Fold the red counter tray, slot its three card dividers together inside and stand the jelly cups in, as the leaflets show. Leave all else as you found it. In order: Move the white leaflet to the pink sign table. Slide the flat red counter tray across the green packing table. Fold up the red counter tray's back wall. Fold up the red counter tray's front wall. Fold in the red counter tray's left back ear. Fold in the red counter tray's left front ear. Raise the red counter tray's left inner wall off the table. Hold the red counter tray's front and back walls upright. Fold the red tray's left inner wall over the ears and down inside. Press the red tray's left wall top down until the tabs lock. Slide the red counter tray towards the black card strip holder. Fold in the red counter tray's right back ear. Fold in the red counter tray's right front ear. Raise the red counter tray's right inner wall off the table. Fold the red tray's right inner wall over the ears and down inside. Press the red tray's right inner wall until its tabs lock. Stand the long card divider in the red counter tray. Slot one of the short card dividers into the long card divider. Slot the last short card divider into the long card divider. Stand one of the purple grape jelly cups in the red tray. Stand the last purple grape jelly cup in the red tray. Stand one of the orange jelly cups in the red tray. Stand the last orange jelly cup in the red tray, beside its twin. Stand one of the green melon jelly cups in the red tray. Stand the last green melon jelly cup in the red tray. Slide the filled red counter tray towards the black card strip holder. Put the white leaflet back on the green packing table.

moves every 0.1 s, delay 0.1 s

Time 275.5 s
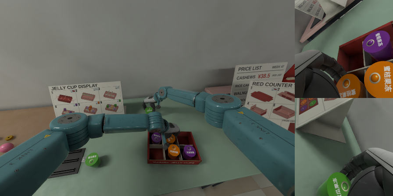C540 R503633375500600500418500558051t515512624i521579626m504577626e561562306 L531631320500600500413500451063t516492624i521414625m504414625e440570294

R500497500 L500487500e499490504
R500482500t501511499i500492499m500495499 L497477499
R500465500 L491471498
R499456500m500495499e513469504 L477477494500502500500
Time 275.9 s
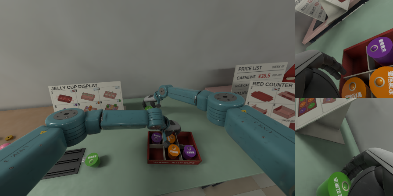C540 R503626375500600500418500558047t515515624i521577625m504576625e564557307 L530623319500600500413500451074t515498624i521409625m504409625e437565296

R500457499t500510499i500493499m500495499 L462488490500504500500
R504464495500497500500 L453495488500505500500
R510474489500493500500 L450498487499505501500
R517485483500487500500 L450499486499505501500e451491487
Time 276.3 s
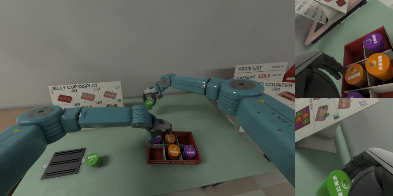C540 R505611373500600501416500554045t515515624i521577625m504573625e571548308 L512619315500600501410500457075t515499624i521409625m504409625e419563294

R521494477499483500500 L449499486499506500500e451489483
R523499474499481500500 L449499486499506500500e451491479
R524501473499480500500 L448499486499505500500e454491476
R525501474499480500500t501510499i499492499m500499500 L449499486499505501500e456489473
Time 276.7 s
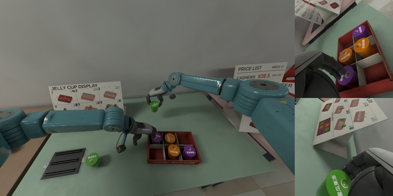C540 R514610362500600500405500531045t515515624i521577625m504573625e583548304 L491618309500600500407501464075t515499624i521409625m504409625e398559285

R524500474500480500500 L449499487500505500500e458488469
R524500473500480500500 L449499487500506500500
R524501473499480500500 L448499486499506500500
R524501473499481500500 L449499486499505501500
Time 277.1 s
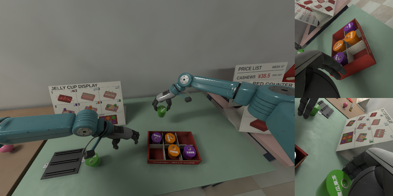C540 R523609353500600501400500506045t515515624i521577625m504573625e591550301 L472618305501600501405501470075t515499624i521409625m504409625e385555275

R524501473499481500500 L449499487499505501500
R524500473499481500500e516499491 L450499487499505500500
R525500474499480500500e515497491 L449499487499505500500
R525500474499480500500 L450500487500505500500
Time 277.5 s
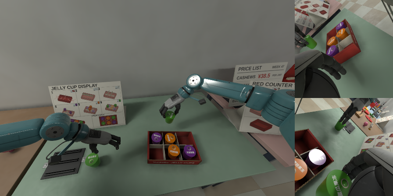C540 R534610340500600501403500475045t515515624i521577625m504573625e601550295 L448617299500600500402500478075t515499624i521409625m504409625e369551253

R524501474499481499500 L454503488500505500500
R524501474500481499500 L467512491499504500500
R524501474500480500500 L481521495
R524501474499480500500 L492517498500501501500
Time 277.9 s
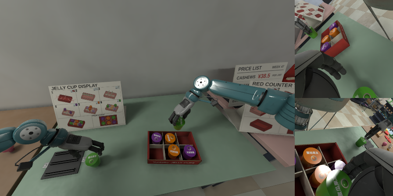C540 R544610329500600501414500449045t515515624i521577625m504573625e607551290 L433622295501600500401501483075t515499624i521409625m504409625e366550243

R523502475499482500500
R518508479499485500500
R513515485499489499500
R507524493500494499500e500505499
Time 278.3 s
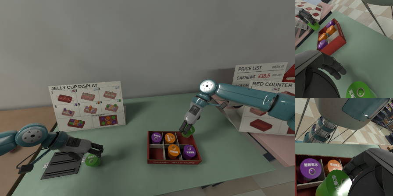C540 R552613320500600500428500431045t515515624i521577625m504573625e611552287 L433623295500600500401500484075t515499624i521409625m504409625e365551243

R503530497
R500533499
R500532500
R500527501
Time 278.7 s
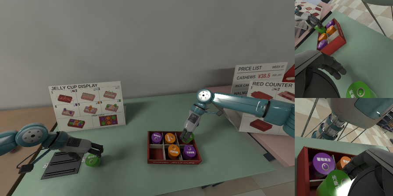C540 R552627319500600500429500430045t515515624i521577625m504573625e609557287 L433623295500600500401500484075t515499624i521409625m504409625e365551242

R500519500
R500510500
R500503500500500500500
hold
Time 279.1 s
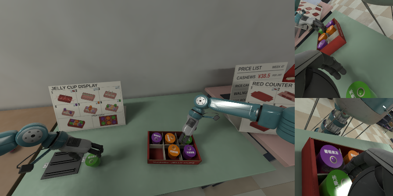C540 R552632319500600500429500430045t515515624i521577625m504573625e608559288 L433623295500600500401500484075t515499624i521409625m504409625e365551243

hold
R500500500t502508499i500494499 L499513500t500497500i500503500m500503500
R500501500t501503500i500498500m500499500 L499525500t500491500i500509500m500509500
R501501501t500499500i500501500m500501500 L499524500t500488500i500513500m500512500
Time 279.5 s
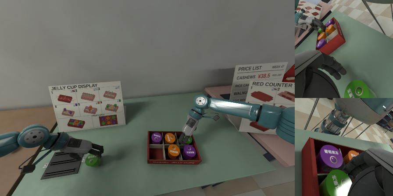C540 R552632319500600500429500430045t516515624i521577625m504573625e608560288 L433629295500600500401500484068t515495624i521413625m504412625e366553244

Rt499499500i500501500m500502500 L500515500t500488500i500512500m500512500e502502506
R501499501t499498500i500502500m500502500 L500507500t500490500i500505500m500505500
Rt500498500i500502500m500503500 Lt500501500i500501500m500499500
R500497500t500494500i500505500m500507500 L500501500t500497500i500502500m500499500
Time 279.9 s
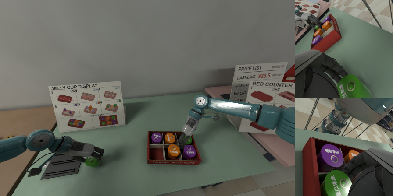C540 R553632320500600500429500430050t515513624i521580625m504576625e608560288 L433632295500600500401500484052t515488625i521420625m504420625e366553245

R500496500t500489500i500511500m500513500 Lt501493499i500505499m500502499
R500492500t500490500i500510500m500512500 Lt501490499i500507499m500503499
R500487500t500495500i500506500 L500497500
R501477502500501500500i500501500e505487499 L500482500t500490499i499508499m500505500
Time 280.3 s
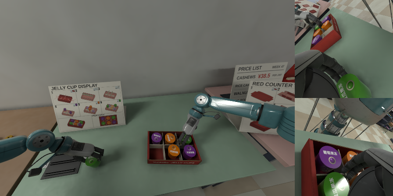C540 R553629320500600500429500430072t515502624i521590625m504589625e609558287 L433632295500600500401500484049t515486624i522421625m504421624e367553245

R504470505500503500500t500501500e506484498 L500465500
R511473513500509500500 L500457500i499509499
R518482521500516500500 L502457500t501490499
R521489526499519500500 L510464501
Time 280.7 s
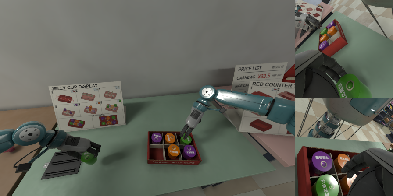C540 R556619324500600501423500437072t515503624i521590625m504590625e611554287 L433619295500600501401500483048t515486624i521422625m504423625e365550242

R522491528500519500500 L520473503499501500500
R523492528500519500500 L535486504499503500500
R524492528500520500500 L547495506500503500500
R523492529500520500500 L554499506500503500500e519502547
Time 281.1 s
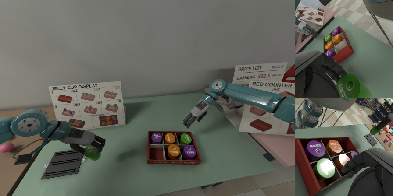C540 R567615336500600500407500464072t515503624i521590625m504590625e613552285 L446610296500600500401500486048t515486624i521423625m504423625e368548251

R523492529501519500500 L554500506500503500500e523501548
R523491528501519500500 L552500506500504500500e526502546
R523491528500519499500 L550501506e530503543
R522491528500519499500 L549500506501495499500
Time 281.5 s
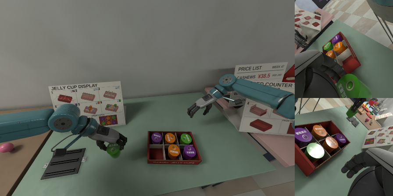C540 R576611348500600500400500492072t515503624i521590625m504590625e612551286 L468610298499600499400499491048t515486624i521423625m504423625e380549271

R521492526501518500500 L547500506501487499500
R514495517501512500500 L546500505501482500500
L545500505501481500500
L544501505500481500500
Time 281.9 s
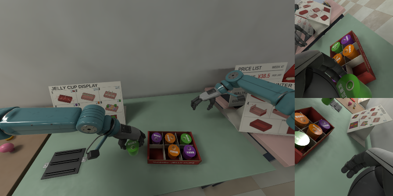C540 R582609355500600500400500509072t515503624i521590625m504590625e610551288 L488610300499600500405499470048t515486624i521423625m504423625e394552284

L543501505500480500500
L543501505501480500500
L542501505501481499500
L533508504501485499500
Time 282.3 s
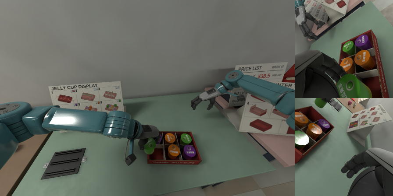C540 R582609355500600500400500509072t515503624i521590625m504590625e610551287 L506611302500600499417499445048t515486624i521423625m504423625e413558293

L522515503501489500500
L511525502501494500500e515516501
L504531501
L500533500
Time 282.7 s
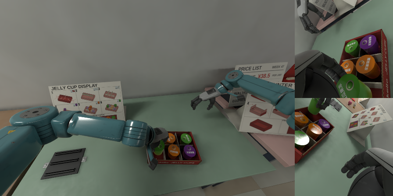C540 R582609355500600500400500509072t515503624i521590625m504590625e611551287 L513620303500600500423500436048t515486624i521423625m504423625e420565294

L499532499t500490499i500507500
L499526499
L499520500
L500510500
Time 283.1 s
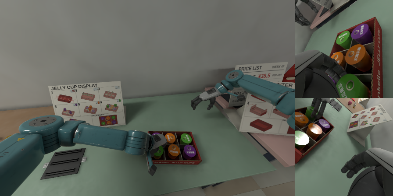C540 R582609355500600500400500509072t515503624i521590625m504590625e611551287 L512631303500600500423500436048t515486624i521422626m504423625e421572291

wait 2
L500500500
hold
R499501496499504500500e505495496 Lt500495500i500504500m500501500
R498502490497511499500 L500501500t500501500i500500501m500500501
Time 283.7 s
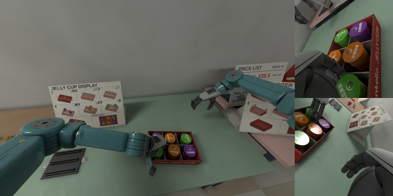C540 R582609355500600500400500509072t515503624i521590625m504590625e611550287 L512632303500600500423500436048t515486624i521422626m504423625e421572291

R497502485495516499500 Li500499500m500499500
R496503483495518499500 L499501499t500501500i500498500m500498500
R496504483495518499500 Lt500502500i500498499m500497499
R496504482495518499500 L499499499t500503500i500497500m500497500
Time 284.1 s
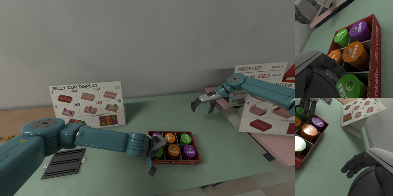C540 R581610349501600493405503532072t515503624i521590625m504590625e619549278 L512632303500600500423500436052t515488624i521420626m504421625e420573291

R496503482495518499500 L500498500t500508500i500492500m500491500
R496504483495518499500 L500497500t500508500i500490500m500490500
R496504483495518499500 L500494500
R496504483495518499500 L500490500t500502500
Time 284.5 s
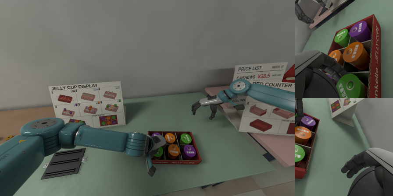C540 R579612341500599486417508555072t515503624i521590625m504590625e624547271 L512631303500600500423500436069t515496624i521411626m504412625e420572291

R496503482495518499500 L499483501
R496504482495518499500 L497473503e496481507
R497504483495518499500 L487471506500499500500e487477505
R497504484495518499500 L473478510500497500500
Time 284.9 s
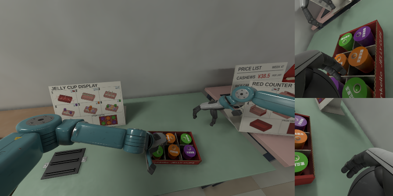C540 R577613334498598480434514574072t515503624i521590625m504590625e627546264 L511623304500600500423500436072t515497624i521409626m504410625e418565293

R496504483495518499500 L462485513500496500500
R496504482495519499500 L456489516500496500500
R496504482495519499500 L454491516499496500500
R497504482494518499500 L455491516499496500500
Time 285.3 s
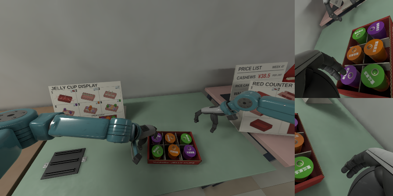C540 R575615326493596474456520588072t515503624i521590625m504590625e629546259 L495616309500600501426501432072t515497624i521409626m504410625e402560287

R497504482494518499500 L455491517500496500500e465483480
R497504483495518499500 L454492517500496501500
R497504483495518499500 L454492516500496501500
R497504483495518498500 L454491516500496500500
